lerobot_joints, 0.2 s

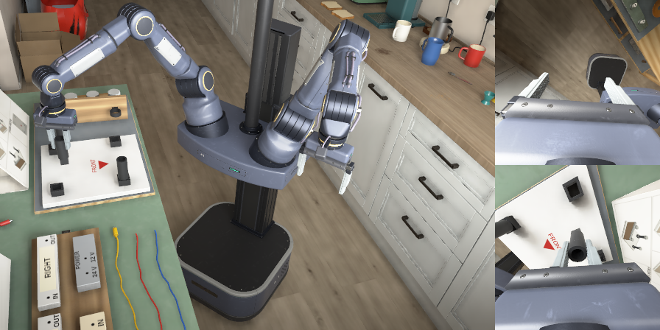R joints -5 37 -28 71 -3 70 -48, 544 -357 981, 0 0 -100, 53 -85 0, 31. L joints 16 0 -3 89 -19 84 -19, 356 416 1114, 0 0 -100, 0 -100 0, 110. Torso joints 501. Base. Camera 1268 657 1879, -69 -35 -63, -51 85 9
{"right_j1.pos": -5.3, "right_j2.pos": 36.5, "right_j3.pos": -27.9, "right_j4.pos": 71.1, "right_j5.pos": -3.3, "right_j6.pos": 69.6, "right_j7.pos": -47.8, "right_grip.pos": 28, "left_j1.pos": 16.1, "left_j2.pos": -0.1, "left_j3.pos": -3.3, "left_j4.pos": 89.2, "left_j5.pos": -19.0, "left_j6.pos": 84.3, "left_j7.pos": -18.5, "left_grip.pos": 100, "t1.pos": 500.7, "forward.pos": 0.0, "left.pos": 0.0, "turn_left.pos": 0.0}

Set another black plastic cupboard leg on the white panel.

{"right_j1.pos": -5.9, "right_j2.pos": 44.0, "right_j3.pos": -26.2, "right_j4.pos": 60.4, "right_j5.pos": -2.1, "right_j6.pos": 73.6, "right_j7.pos": -44.9, "right_grip.pos": 19, "left_j1.pos": 16.1, "left_j2.pos": -0.1, "left_j3.pos": -3.3, "left_j4.pos": 89.2, "left_j5.pos": -19.0, "left_j6.pos": 84.3, "left_j7.pos": -18.5, "left_grip.pos": 100, "t1.pos": 500.7, "forward.pos": 0.0, "left.pos": 0.0, "turn_left.pos": 0.0}
